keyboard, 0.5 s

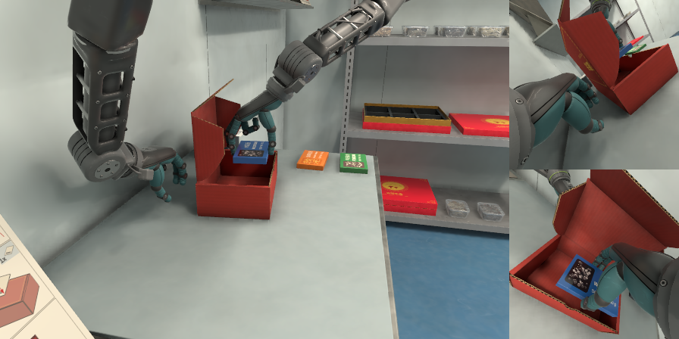R -6 282 883, 0 100 0, -99 0 10, 70, tips 15 5 124, 24 89 125, 6 89 125, -10 43 56. L -176 336 779, 17 90 40, -36 43 -83, 36, tips 15 -22 124, 24 -72 125, 6 -72 125, -10 -40 66. Base. Camera 1254, 0 35 94, 100 0 0

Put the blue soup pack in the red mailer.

R> a3 f2 s3 x15
